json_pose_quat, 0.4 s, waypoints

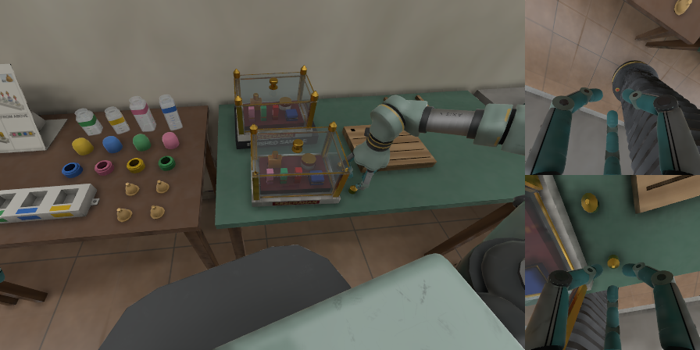R 395 -457 70, 0 0 -100, -86 -51 0, 34, tips 0 -25 147, 21 12 146, -21 13 146. L 299 344 273, 0 0 -100, 67 -74 0, 34, tips 0 25 146, 21 -13 147, -22 -13 147. Base. Camera 93 -26 637, 58 -21 -79, -34 -94 0
{"right": {"position": [0.395, -0.457, 0.070], "rotation": [0.001, -0.869, 0.495, 0.001], "gripper": 0.034, "thumb": [0.000, -0.025, 0.147], "index": [0.021, 0.012, 0.146], "middle": [-0.021, 0.013, 0.146]}, "left": {"position": [0.299, 0.344, 0.273], "rotation": [0.001, 0.933, 0.361, 0.000], "gripper": 0.034, "thumb": [0.000, 0.025, 0.146], "index": [0.021, -0.013, 0.147], "middle": [-0.022, -0.013, 0.147]}, "base": [0.000, 0.000, 0.000]}

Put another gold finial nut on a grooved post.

{"right": {"position": [0.394, -0.458, 0.019], "rotation": [0.001, -0.867, 0.499, 0.001], "index": [0.022, 0.013, 0.146]}}
